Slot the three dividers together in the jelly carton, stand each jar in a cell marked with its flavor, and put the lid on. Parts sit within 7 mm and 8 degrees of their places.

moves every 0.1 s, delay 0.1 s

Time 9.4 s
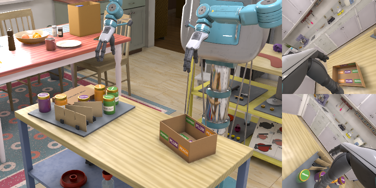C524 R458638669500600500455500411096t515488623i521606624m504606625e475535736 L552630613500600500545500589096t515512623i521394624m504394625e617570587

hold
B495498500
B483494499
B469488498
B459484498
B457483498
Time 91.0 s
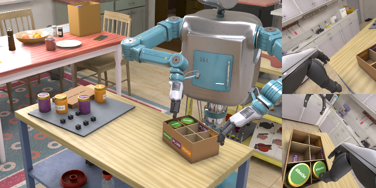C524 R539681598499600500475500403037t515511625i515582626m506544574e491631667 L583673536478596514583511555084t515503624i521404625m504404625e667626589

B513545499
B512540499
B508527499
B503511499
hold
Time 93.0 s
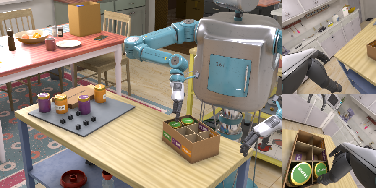C524 R535681604499600500488500401049t515503625i515590626m506544574e487628686 L598673521477596515583511555084t515503624i521404625m504404625e680627576

R463501540501492499500e488489562
R462501541500493500500e494488564
R463501541500493500500e500487561
R463501540501492500500
R462501540501492500500
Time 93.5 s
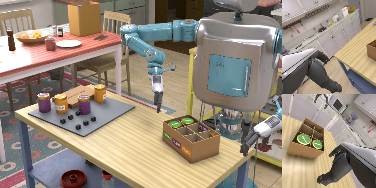C524 R515682626499600500503500400049t515503625i515591626m506544574e484621719 L598673521477596515583511555084t515503624i521404625m504404625e680627576

R462501540500493500500
R463501541500492500500
R462501540501492500500
R462501540501492500500
R463501540500492500500
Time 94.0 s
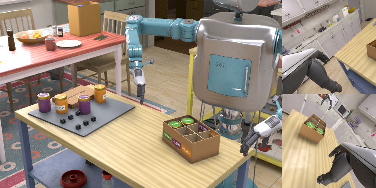C524 R494682648500600500517500401049t515503625i515591626m506544574e492616742 L598673521477596515583511555084t515503624i521404625m504404625e680627576

R463501540500492500500
R463501540501491500500
R463500540501491500500e508501512
R463500540500492500500e507504510
R463501540500492500500
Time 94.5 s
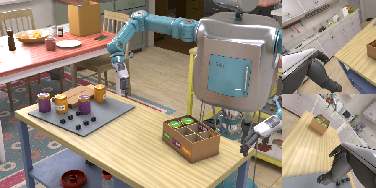C524 R474682670500600500531500405049t515503625i515591626m506544574e498615751 L598673521477596515583511555084t515503624i521404625m504404625e680627576

R463502540501492500500
R463501540501492500500
R463501540500492501500
R464501539500492501500
R466501536501493500500
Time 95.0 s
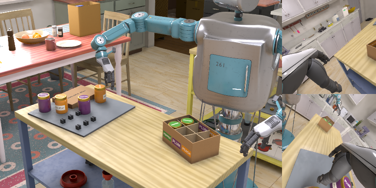C524 R454683692500600499545499410049t515503625i515591626m506544574e495616748 L598673521477596515583511555084t515503624i521404625m504404625e680627576

R474501527501495500500
R483501517501496501500
R491501509
hold
hold
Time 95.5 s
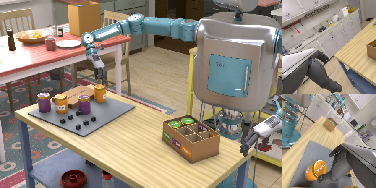C524 R443683702500600500551500414049t515503625i515591626m506544574e492617742 L598673521478596515583511555084t515503624i521404625m504404625e680627576

R500500500
hold
hold
R500505500
R500510501
R500514501
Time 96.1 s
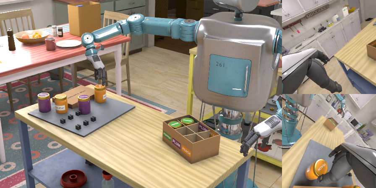C524 R443685702500600500551500414049t515503625i515591626m506544574e492618742 L598673521478596515583511555084t515503624i521404625m504404625e680627576

R499516501t500502500i500498500
R499515500t500504500i500496500
R500512500
R500506500t500504500i500496500
R500502500t500504500i500496500
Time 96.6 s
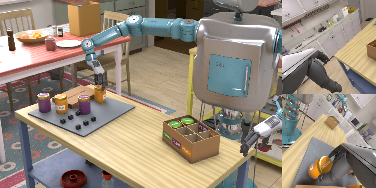C524 R443692702500600500551500414044t515507625i515587626m506544574e490619739 L598673521478596515583511555084t515503624i521404625m504404625e680627576

Ri500496500
Rt500503500i500496500
Rt500503500i500496500
Rt500503500i500500499
Rt500503500i500501500
Rt500504500
Ri500494500
Rt501512499i502485499m500500497
Rt501521497i502477497
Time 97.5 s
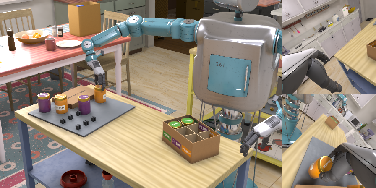C524 R443692702500600500551500414035t515513625i515582625m506544574e490619739 L598673521478596515583511555084t515503624i521404625m504404625e680627576

Rt501523496i502477496m500500497
R500499500t502525495i502476495m500500497
R500492500t502526495m500500497
R501482499t502525495m500500497
R502467498500501500500m500500497
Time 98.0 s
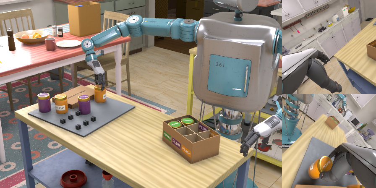C524 R443690702500600500551500414033t515514625i515580625m506544569e491618740 L598673521478596515583511555084t515503624i521404625m504404625e680627576

R504454496
R510451490500502500500i502475495m500500497
R517455483500503499500
R525465474500505499500m500500497e511501517
R532476468500506500500e511502516
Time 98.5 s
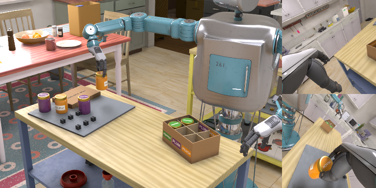C524 R449667697500600501548501412033t516514624i514580625m506544565e496616749 L598673521478596515583511555084t515503624i521404625m504404625e680627576

R537487464499506500500
R539495462499507499500t501525495m500501499
R539500461500507499500
R539501460500507499500
R540501461499507499500
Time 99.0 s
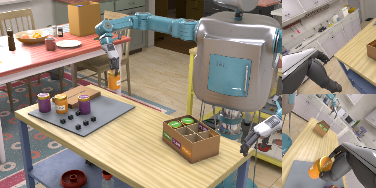C524 R469663677500600501537501407033t516514624i514580625m506545563e500615754 L598673521478596515583511555084t515503624i521404625m504404625e680626576

R540501461499507500500
R540501461499507500500
R539500461499507499500
R539501461499508499500
R539500461500508500500
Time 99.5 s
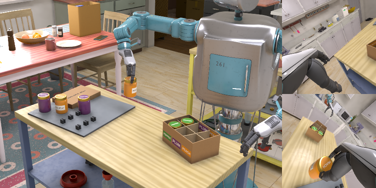C524 R490664656500600501524501403033t516514624i514580625m506545563e495614747 L598673521478596515583511555084t515503624i521404625m504404625e680626576

R539500461500507499500
R539500461499507499500t500525495i504475495
R539501462499507500500
R539500462500508500500
R539500461500508499500e486506442
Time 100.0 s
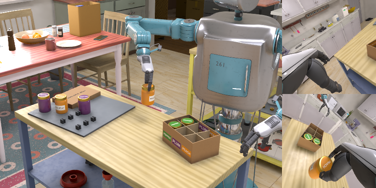C524 R511665635500600501511501401033t515514624i516580626m506545563e485618725 L598673521478596515583511555084t515503624i521404625m504404625e680626576

R539500461499507499500
R539500461499507500500
R539500462500508500500
R539500461500508500500
R539500461499507500500e515503435
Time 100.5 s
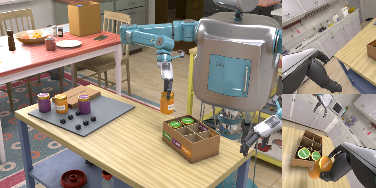C524 R532665615500600501497501400033t514514624i516580626m506545563e485621689 L598673521478596515583511555084t515503624i521404625m504404625e680626576

R540500462499507500500e521501438
R539500462500507500500e526501441
R540500462500507500500e530501445
R539501462499507500500e535501449
R538500463499506500500t503525495e537500455
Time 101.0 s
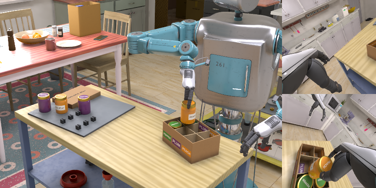C524 R554666594500600501484501401033t514514624i516580626m506545563e500622658 L598673521478596515583511555084t515503624i521404625m504404625e680626576

R535500466499506500500e537500462
R527499474499505500500e530500473
R517499483500503500500e519500484
R508499492e510501492
Re502500498
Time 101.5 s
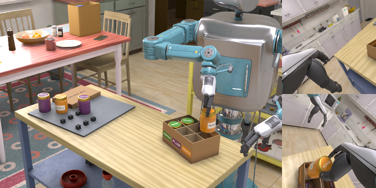C524 R568666580500600501475501403033t515514624i516580626m506545563e514622645 L598673521478596515583511555084t515503624i521404625m504404625e680627576

R501499500499500500500
hold
R500499500
hold
hold
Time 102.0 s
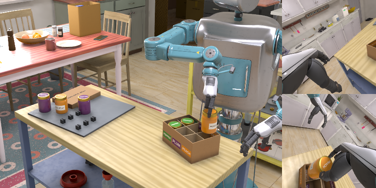C524 R569666579500600500475500403033t515514624i516580626m506545563e514622645 L598673521478596515583511555084t515503624i521404625m504404625e680627576

R500504501499500499500
R501509502
R500510502
R500509501
R500508500
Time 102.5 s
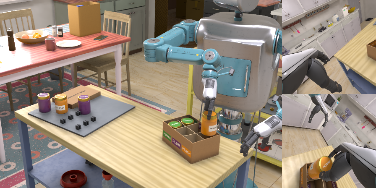C524 R569670580501600499475500403033t515514624i516580626m506545563e513625646 L598673521478596515583511555084t515503624i521404625m504404625e680627576

R500508500
R500509500
R500513500
R500522500e501509501
R500532500e502514502
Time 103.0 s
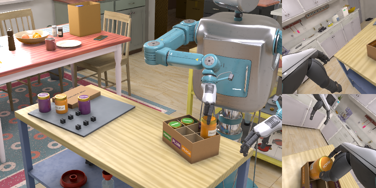C524 R569677580501600499475500403033t515514624i516580626m506545563e514629646 L598673521478596515583511555084t515503624i521404625m504404625e680627576

R501534500e503517502
R501531501e503517502
R500521501e502512502
R500511500e501506501
R500504500e501502501
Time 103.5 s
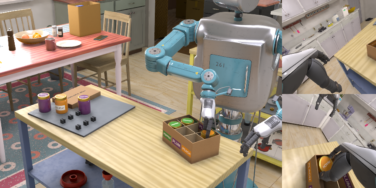C524 R569692580501600499475500403033t515514624i516580626m506545563e515636647 L598673521478596515583511555084t515503624i521404625m504404625e680627576

R500502500t503524495i501476495e500501500
hold
hold
hold
hold
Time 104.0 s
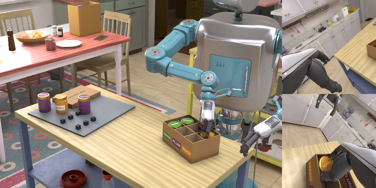C524 R569693580501600499475500403033t517514624i514580625m506545563e515636647 L598673521478596515583511555084t515503624i521404625m504404625e680627576

R500500500t501519497i503482497
Rt500506500i501494500
Rt500499500i500501500
Rt500499500
Rt500498500i500502500
Rt500497500i500502500
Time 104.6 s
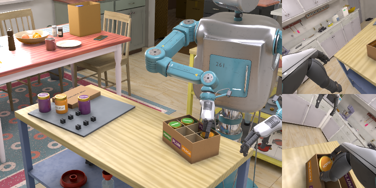C524 R569693580501600499475500403036t517512625i514581625m506545563e515636647 L598673521478596515583511555084t515503624i521404625m504404625e680627576

Ri500502500
R501500500i500502500
R501498500t501497500i500503500
R501491500
R499481501t501494499i500505499m500500501
R490474506500501501500t500488499i501510499m500499505
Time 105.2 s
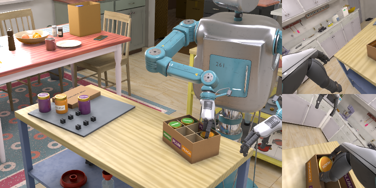C524 R569690580501600499475500403039t517510625i514584626m506545563e514634647 L598673521478596515583511555084t515503624i521404625m504404625e680627576

R478472511500504501500t499491500i501506500m500498507
R464482518500506500500t498496500m500498508e473487521
R455494524500508500500t499501500m500500506e468492530
R451500527501509500500t499502500m500501504e468497536
R450501526501509500500e470498538
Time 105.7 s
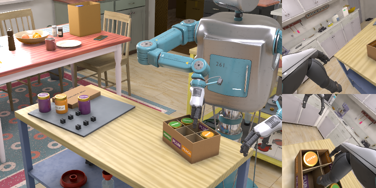C524 R552681589500600499466499406050t515502624i515591625m506543572e500629660 L598673521477596515583511555084t515503624i521404625m504404625e680626576

R450501526500509500500e472498541
R450502526500509500500m500500501e475496542
R450501526501509500500e479494542
R451501527501509500500e482494543
R451501526500509500500e485495544
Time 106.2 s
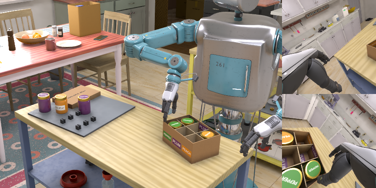C524 R525682603501600499450500413050t515503624i515591625m506544574e487627682 L598673521477596515583511555084t515503624i521404625m504404625e680627576

R450501526500509500500e489494543
R450500526501508500500
R451500527501508500500
R450501526500509500500
R450501526500509501500
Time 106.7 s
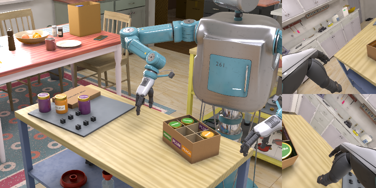C524 R498682617501600499437500422050t515503624i515591625m506544574e483624705 L598673521477596515583511555084t515503624i521404625m504404625e680627576

R450501526500509501500
R450501526500509500500
R450501527501509500500
R451501527501509500500
R451501526500509500500
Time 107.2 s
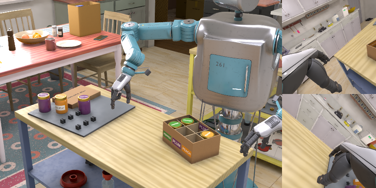C524 R470683631501600500425500434050t515503624i515591625m506544574e484621721 L598673521477596515583511555084t515503624i521404625m504404625e680627576

R450501526500509500500
R450500526500509501500
R451500526500509501500
R451501526500509500500
R450501526500509500500
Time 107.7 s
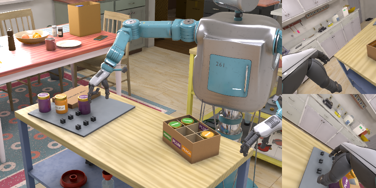C524 R444683645501600500415500447050t515503624i515591625m506544574e486620727 L598673521477596515583511555084t515503624i521404625m504404625e680627576

R450501526500509501500
R451501526500508501500e497498493
R451501526500508500500
R450499526500509501500
R451501526501509501500
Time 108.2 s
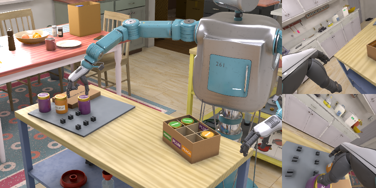C524 R416683659501600499408501462050t515503624i515591625m506544574e485620722 L598673521478596515583511555084t515503624i521404625m504404625e680627576

R455501524501508501500
R466501518500506500500
R478501512500504500500
R488500506500503501500
hold
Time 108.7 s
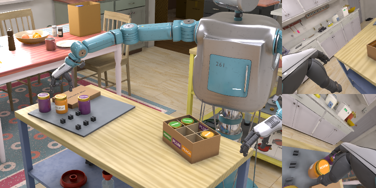C524 R398684669501600500404501472050t515503624i515591625m506544574e483623711 L598673521478596515583511555084t515503624i521404625m504404625e680627576

hold
hold
R500505500
R501510500
R501513500
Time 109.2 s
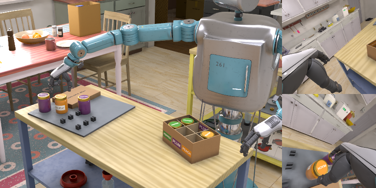C524 R398685669500600500404500473050t515503624i515591625m506544574e483624710 L598673521478596515583511555084t515503624i521404625m504404625e680627576

R501515500501500501500t500504500i500497500
R500514500t500506500i500495500
R500510500t500506500
R500506501t500505500i500495500
Rt500505500i500495500
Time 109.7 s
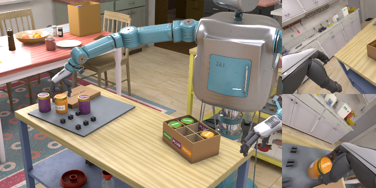C524 R398692669499600501404500473042t515508624i515586625m506544574e484627709 L598673521478596515583511555084t515503624i521404625m504404625e680627576

Rt500505500i500495500
Rt500504500i500495500
Rt500503500i501500500
Rt500503500i501495500
Rt501512499i501486499m500500497
